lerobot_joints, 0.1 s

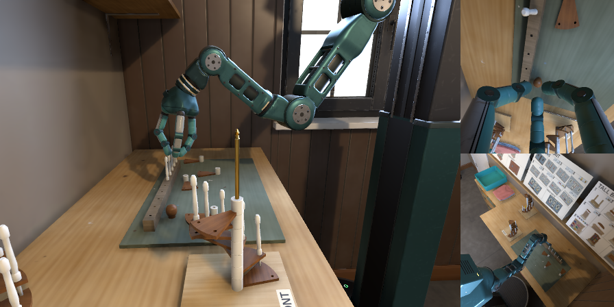R joints -13 29 99 -11 -84 -149, 592 122 151, 14 21 -97, -95 29 -7, 17, tips 0 -18 152, 14 8 152, -14 8 152. Torso joints 721. Base. Camera 473 779 337, -3 -96 -28, -100 3 -1
{"j1.pos": -12.8, "j2.pos": 29.1, "j3.pos": 99.3, "j4.pos": -10.9, "j5.pos": -83.6, "j6.pos": -148.6, "grip.pos": 12, "thumb_x.pos": 0.0, "thumb_y.pos": -18.0, "thumb_z.pos": 151.9, "index_x.pos": 14.0, "index_y.pos": 8.1, "index_z.pos": 151.8, "middle_x.pos": -14.3, "middle_y.pos": 8.2, "middle_z.pos": 152.0, "t1.pos": 721.5, "forward.pos": 0.0, "left.pos": 0.0, "turn_left.pos": 0.0}

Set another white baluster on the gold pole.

{"j1.pos": -7.1, "j2.pos": 34.4, "j3.pos": 89.6, "j4.pos": -10.3, "j5.pos": -82.2, "j6.pos": -153.1, "grip.pos": 13, "thumb_x.pos": 0.0, "thumb_y.pos": -18.3, "thumb_z.pos": 152.1, "index_x.pos": 15.6, "index_y.pos": 8.8, "index_z.pos": 152.4, "middle_x.pos": -15.9, "middle_y.pos": 9.0, "middle_z.pos": 152.6, "t1.pos": 721.4, "forward.pos": 0.0, "left.pos": 0.0, "turn_left.pos": 0.0}
